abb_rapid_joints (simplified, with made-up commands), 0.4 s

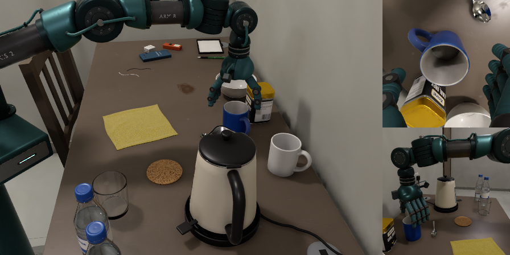R joints -53 66 36 7 77 -149, 511 621 121, 3 -1 -100, -96 -27 -2, 116, tips 0 -68 144, 35 66 147, 12 66 147, -12 66 147, -35 66 147. Camera 959 -170 666, -50 64 -58, 79 62 0
MoveAbsJ [-52.9,66.0,36.2,6.7,77.2,-149.1], v10, fine, tool0;
g_MoveTo 115.8;
Set_thumb [0.0,-68.0,144.5];
Set_index [34.5,66.0,146.8];
Set_middle [11.5,66.0,146.8];
Set_ring [-11.5,66.0,146.8];
Set_little [-34.5,66.0,146.8];

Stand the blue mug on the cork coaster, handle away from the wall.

MoveAbsJ [-51.9,68.2,36.6,1.6,74.9,-145.1], v100, fine, tool0;
g_MoveTo 90.3;
Set_thumb [0.0,-54.9,144.6];
Set_index [34.5,51.6,146.9];
Set_middle [11.5,51.7,146.9];
Set_ring [-11.5,51.7,146.9];
Set_little [-34.5,51.7,146.9];
